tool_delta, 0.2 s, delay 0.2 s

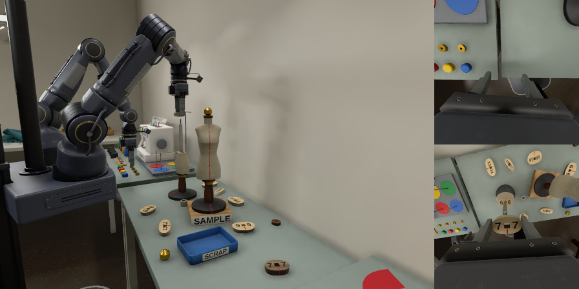R -159 55 1119, -1 100 -1, 38 -1 -92, 63. L -420 297 1237, 0 100 0, 39 0 -92, 67. Base. Camera 429, 0 17 99, 100 0 0

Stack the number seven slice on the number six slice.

R506494501501501501498 L500500500 B500500500
